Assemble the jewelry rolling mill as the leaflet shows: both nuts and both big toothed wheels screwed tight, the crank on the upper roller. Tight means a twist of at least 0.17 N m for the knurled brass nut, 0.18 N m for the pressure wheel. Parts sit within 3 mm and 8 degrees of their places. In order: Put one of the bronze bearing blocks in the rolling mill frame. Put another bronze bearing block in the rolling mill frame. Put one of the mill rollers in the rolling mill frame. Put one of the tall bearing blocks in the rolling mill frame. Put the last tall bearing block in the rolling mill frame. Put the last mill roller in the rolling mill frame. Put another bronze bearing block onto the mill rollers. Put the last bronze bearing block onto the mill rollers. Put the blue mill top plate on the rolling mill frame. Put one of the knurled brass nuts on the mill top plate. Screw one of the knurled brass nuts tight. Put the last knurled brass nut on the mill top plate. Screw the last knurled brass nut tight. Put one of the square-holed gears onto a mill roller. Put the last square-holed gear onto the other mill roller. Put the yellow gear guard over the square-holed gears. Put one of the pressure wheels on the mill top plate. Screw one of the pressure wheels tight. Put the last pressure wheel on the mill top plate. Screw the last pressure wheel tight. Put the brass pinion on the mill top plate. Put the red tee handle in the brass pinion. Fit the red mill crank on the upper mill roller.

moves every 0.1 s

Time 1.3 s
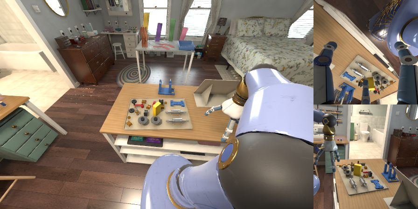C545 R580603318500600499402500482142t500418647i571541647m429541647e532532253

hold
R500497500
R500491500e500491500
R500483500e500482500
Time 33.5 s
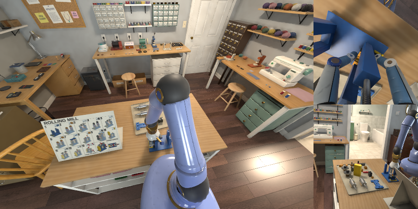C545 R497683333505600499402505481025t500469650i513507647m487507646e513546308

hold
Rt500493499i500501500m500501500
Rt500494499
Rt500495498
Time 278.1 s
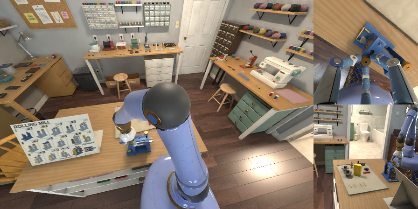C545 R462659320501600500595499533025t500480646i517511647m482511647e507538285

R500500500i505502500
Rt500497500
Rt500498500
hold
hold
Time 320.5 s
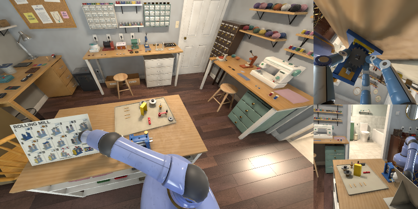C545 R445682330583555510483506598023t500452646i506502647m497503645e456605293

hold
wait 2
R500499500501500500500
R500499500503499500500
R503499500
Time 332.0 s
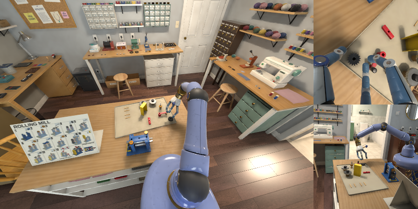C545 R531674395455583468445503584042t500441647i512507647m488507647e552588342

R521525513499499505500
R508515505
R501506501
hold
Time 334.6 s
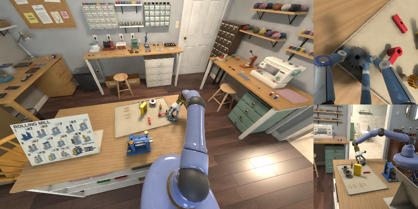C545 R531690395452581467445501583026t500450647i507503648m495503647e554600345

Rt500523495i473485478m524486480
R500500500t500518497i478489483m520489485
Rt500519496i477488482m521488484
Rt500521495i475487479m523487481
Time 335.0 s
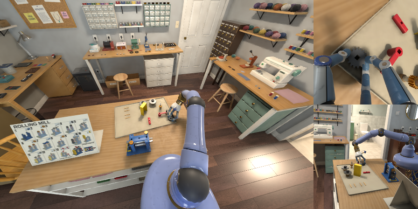C545 R531690395452581467445501583024t500452647i506502647m495503646e553600345

R500498500t500525494i471485475m527485477
R500488500
R500476500t500518497i477488483m521488484
R499471500t500519496i476487481m522487482
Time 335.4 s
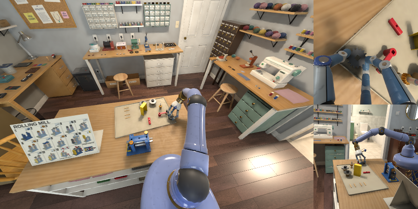C545 R531684395452581467445501583023t500452646i506502647m495503646e554596344

R499472499t500518497i477488483m521488484
R500482500t500521496i475487480m523487481
Rt500524495i472485477m526485478
Rt500525494i471485475m527485477
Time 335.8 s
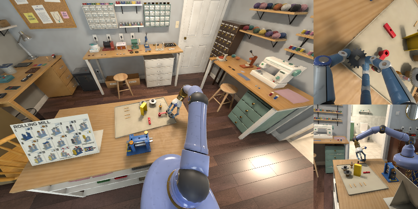C545 R531678395452581467445501583023t500452646i506502647m495503646e553591343

hold
R498498499
R491490494500500499500
R482481488501500497500
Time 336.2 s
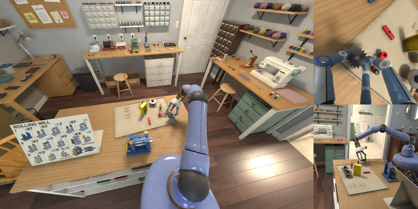C546 R528675393452582467445501583023t500452646i506502647m496503646e552589342

R469473479502501491500
R457471470502501485500
R450472465503502479500
R447473464504502476500
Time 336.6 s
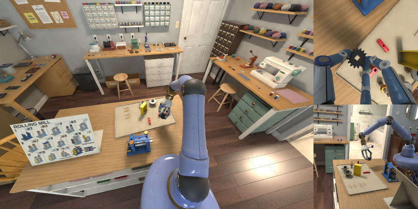C545 R513666382469591472447508585023t500452646i506502647m496503646e538565332

R446476463505503473500
R446479463506503471500
R444481462507503470500
R443483461507503469500
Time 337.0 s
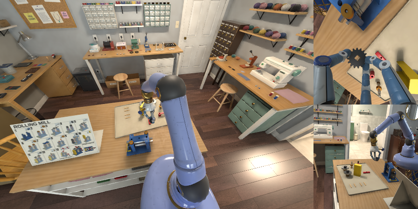C545 R491657366508598482457519588023t500453646i506502647m496503646e513551315

R443486461508504468500
R443490462510504468500
R443494461510503469500
R443499460510502471500
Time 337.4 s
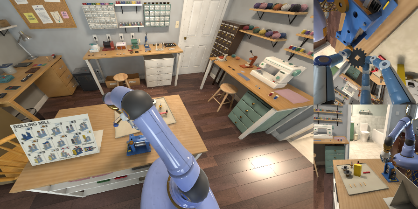C545 R465651348554584495474522594023t500453646i506502647m496503646e487558304

R445507459510502473500
R448516460510502475500
R457531465509501479500
R470543472507501483500
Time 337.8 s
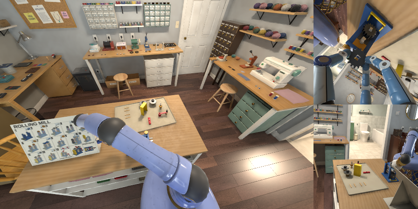C545 R445660332579561505482515597023t500453646i506502647m496503646e463583296

R486543483504501489500
R497535494501500495500
R502520499500500498500
hold
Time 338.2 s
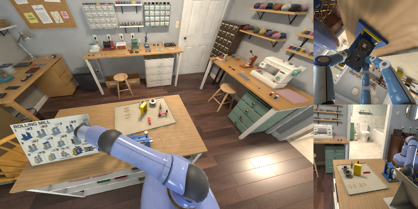C545 R444672329584554506484514598023t500453646i506502647m496503646e457601294

hold
R500500500
R500500500
hold
hold
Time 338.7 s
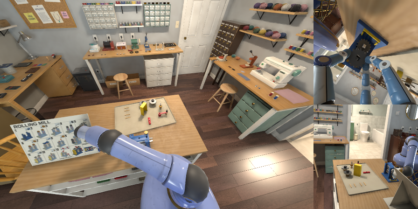C545 R443672329583555506484514598023t500453646i506502647m496503646e457601294

R502499500501498500500
R504498500501497499500
R503498500501498499500
hold
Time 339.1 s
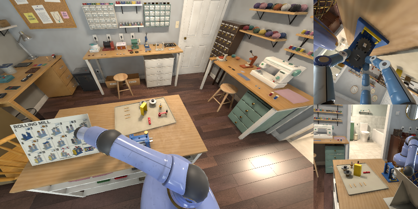C545 R444671330584554509481513597023t500453646i506502647m496503646e457599293

hold
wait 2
R502499500500501500500
R504499500
R505499501
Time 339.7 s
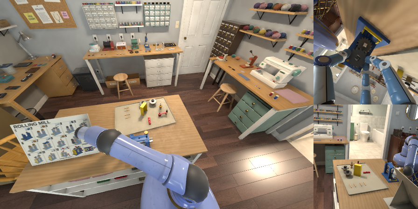C545 R445671330584554508482512598023t500453646i506502647m496503646e457598293

R505499501
R506499501
R506499501
hold
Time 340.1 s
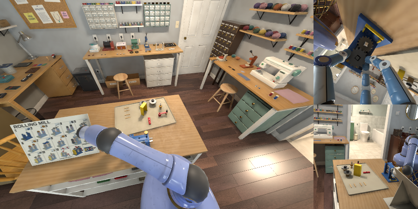C545 R448671330584554508482512598023t500453646i506502647m496503646e457596293

hold
hold
R504499501
R509499501
R511499501
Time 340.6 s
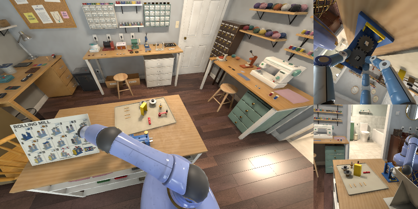C545 R450671331584554508482512598023t500453646i506502647m496503646e458594293

R509500501
R505499501
hold
hold
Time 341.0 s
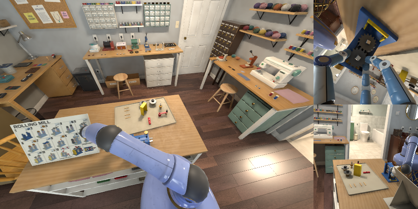C545 R452671331584554508482512598023t500453646i506502647m496503646e459592293

R501500500t500499500i487493490m511493492
Rt500481499i506504500m493503501
Rt500479498
Rt500479497m493504501
R500500499500500501500t500497500m496503501
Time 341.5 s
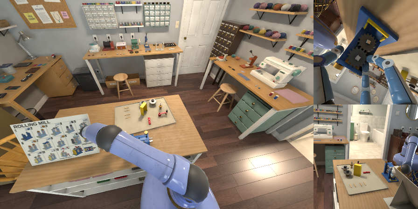C545 R452671331584554508482512598044t500432645i511505647m490505646e459592294

R500500500t500506502
Rt500510502
hold
hold
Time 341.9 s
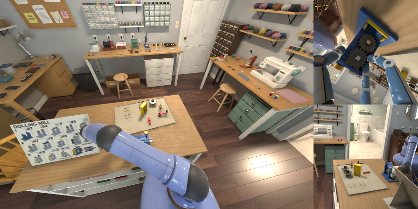C545 R452671331583555508482512598042t500439646i512506647m489507647e459591293

hold
R500499501
R498497501
R490492500
R482486501501501501500
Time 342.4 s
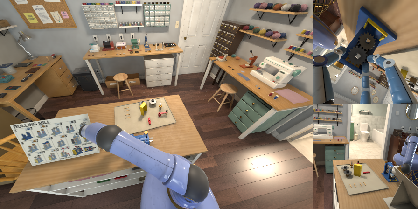C545 R451670331583555508482512598042t500440646i512506647m489507647e459592293

R484478513506504504500
R492471528512508508500
R502473537517514513500
R509480539521518516500
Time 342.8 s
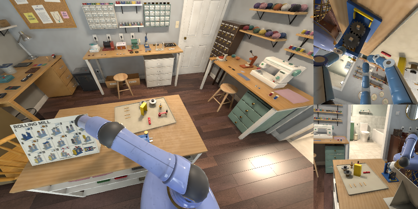C545 R446659341577563508494495600042t500440646i512506647m489507647e461588297

R512486537522520517500
R512489535522521518500
R512490533520523518500
R512491531518524518500
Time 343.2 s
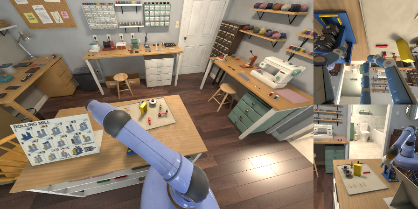C545 R451655357561579508531467589042t500440646i512506647m489507647e469576301

R512493530517525518500
R512493530516526518500
R512493529514526518500
R512494529512527518500
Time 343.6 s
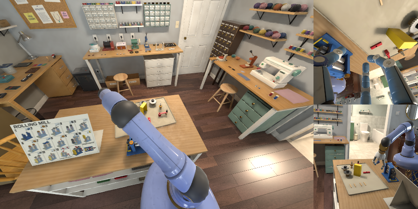C545 R455653368544590508566462565042t500440646i512506647m489507647e477568304

R512495529510528518500
R513496530509528518500
R514496531507529519500
R514497531505529519500
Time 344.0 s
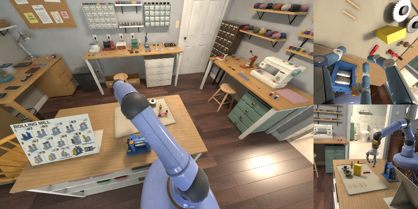C545 R459651381522597508594477526042t500440646i512506647m489507647e485564310

R514497534504530518500
R515498536502530518500
R517501540500530518500
R517503542499527517500
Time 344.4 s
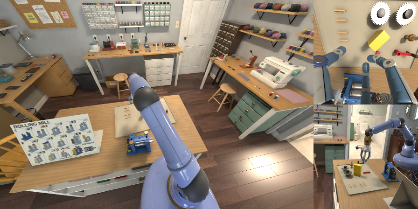C545 R465651396498600507598503480042t500440646i512506647m489507647e494566319

R513508537499519512500
R509512528499510507500
R504509514500504504500
hold
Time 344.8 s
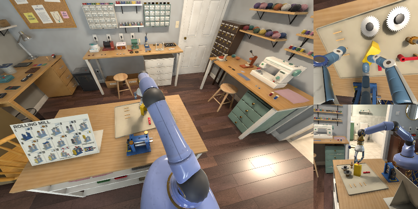C545 R469654410486599507589516457042t500440646i512506647m489507647e499574328

hold
R500500500
hold
Rt500506500i506504499m494503499
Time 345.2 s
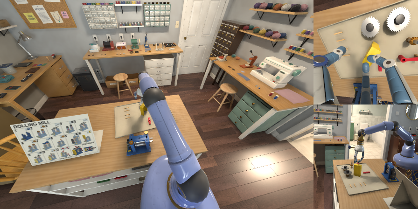C545 R469655410484598508588518456042t500440646i512506647m489507647e499574328

Rm493504500
Ri507505500m492504500
Ri510506501m490505501
Ri510506502m490506502
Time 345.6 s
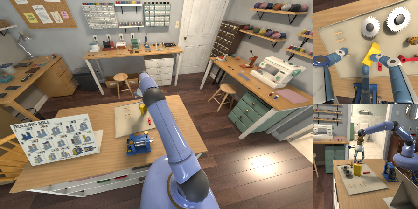C545 R469655410484598508588518457050t500446646i519511646m481511647e499574328

Ri511506501m490506501
Ri511506501m490506501
Ri511506500m490506500
Ri511506500m490506500
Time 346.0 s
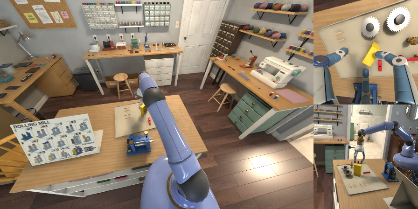C545 R469655410484598508588518457066t500446646i530517648m470517648e499574328

Ri511506500m490506500
Ri511506499m490506499
Ri509505499m490506499
Rm493504499
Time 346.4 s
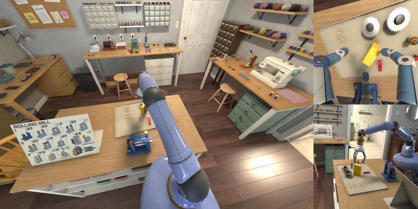C545 R469655410484598508588518457087t500446646i544525647m457525647e499574328

Rt500501500i502501499m497502499
hold
hold
hold
R498506500499498499500
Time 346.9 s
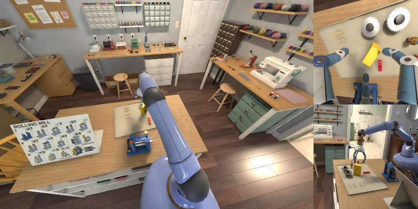C545 R469655410484598508588518457090t500446646i546526646m454527647e499574328

R496513500499497499500
R495518501
R496519501
R497518501
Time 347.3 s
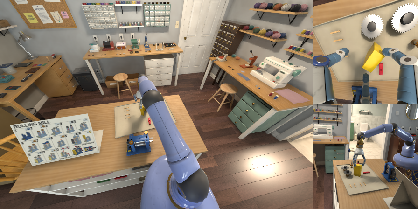C545 R467663411485599507590516459090t500446646i546526646m454527647e498578331

R498516501
R499510501
hold
hold
hold
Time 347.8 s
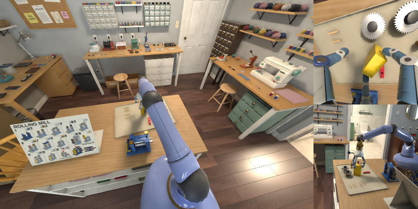C545 R467666411485599507590516459090t500446646i546526646m454527647e497581331

Ri488494500m512493500
hold
Ri489494500m511493500
Ri490494500m511494500
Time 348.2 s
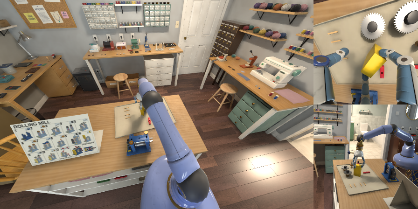C545 R467666411485599507590516459079t500446646i539521647m461521647e497581331

Ri489495500m512495499
hold
Ri489499499m511498498
hold
hold
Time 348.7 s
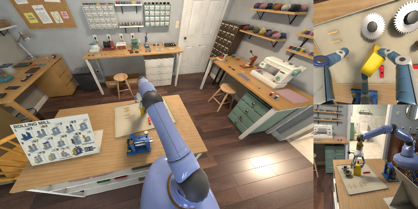C545 R467666411485599507590516459077t500446646i539519648m461519647e497581331

R500488500
R500476500
R500470500
R500472499
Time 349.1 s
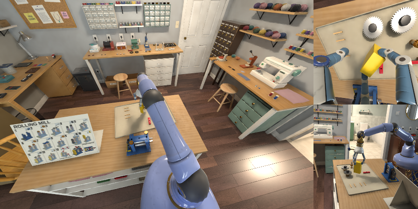C545 R467656411485599507590516459077t500446646i539519648m461519647e498578330

R500483499
R500494500
hold
hold
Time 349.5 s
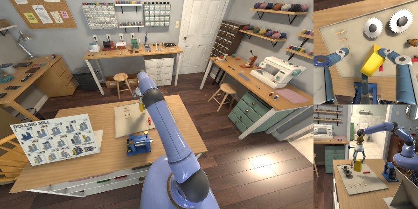C545 R467654411485599507590516459077t500446646i539519648m461519647e498576330

R497489494
R494478487499499500500
R489471474500496500500
R484469462500494499500
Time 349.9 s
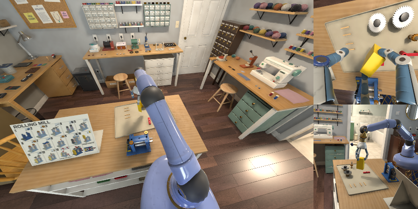C545 R464646405485599506590517461077t500446646i539519648m461519647e497569324

R480470453500492499500
R478475449499491500500
R479480447499489500500
R479482445499488500500
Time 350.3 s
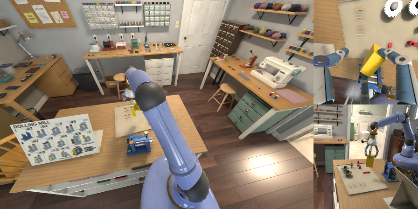C545 R456635384484599505595517473077t500446646i539519648m461519647e497554308

R479486443499488500500
R479490443499487500500
R480494443499487500500
R481498441499487500500
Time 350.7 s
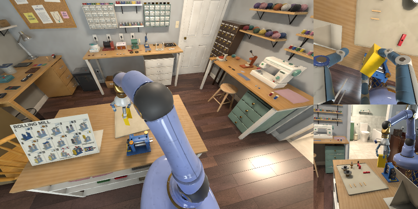C545 R447631359483598502598517491077t500446646i539519648m461519647e500544294

R483505441499487500500
R486512443499488501500
R491522448500489501500
R497532453500490501500
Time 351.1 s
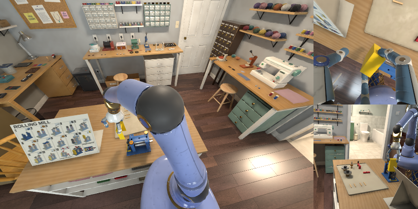C545 R441638332481598499598519511077t500446646i539519648m461519647e504539284

R504542465499492500500
R510546478499493500500
R512540489
R511529496500498501500
